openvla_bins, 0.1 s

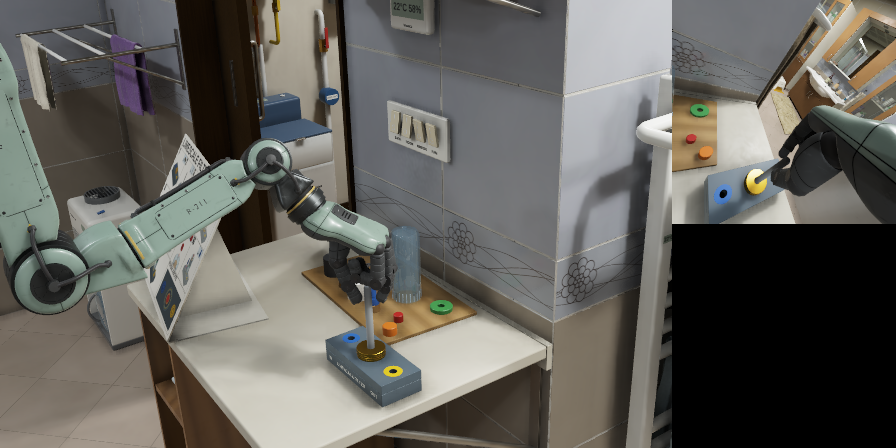R 51 108 1261, 15 92 37, 96 -5 -27, 10, tips 19 36 149, 21 76 150, 8 53 84, -13 50 75. Base. Camera 753, -7 -92 -39

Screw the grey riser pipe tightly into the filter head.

128 128 128 126 108 119 20 128 128 128 128 128 128 128 128 130 128 127 129 128 128 128
